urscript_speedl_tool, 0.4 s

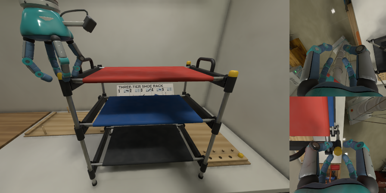R -203 55 265, 0 100 0, -66 1 -75, 39, tips 0 -26 123, 27 0 123, 0 26 122, -25 0 122. L -353 -7 20, -17 98 -8, -44 0 90, 40, tips 0 27 123, 27 0 123, 0 -27 123, -26 0 123. Base. Head -26 23. Camera 497, 0 39 92, 100 0 0

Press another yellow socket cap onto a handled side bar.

speedl(in_tool([0.000, 0.001, -0.036, 0.00, 0.00, 0.00]), a=5) # right
rq_move(255) # right
set_thumb([0.000, 0.092, -0.060]) # right
set_index([-0.123, 0.000, -0.098]) # right
set_middle([0.000, -0.126, -0.096]) # right
set_ring([0.123, 0.000, -0.096]) # right
speedl(in_tool([0.000, 0.000, 0.000, 0.00, 0.00, 0.00]), a=5) # left
rq_move(173) # left
set_thumb([0.000, 0.000, 0.000]) # left
set_index([0.000, 0.000, 0.000]) # left
set_middle([0.000, 0.000, 0.000]) # left
set_ring([0.000, 0.000, 0.000]) # left
set_base([0.000, 0.000, 0.000])
set_head([0.00, 0.00])
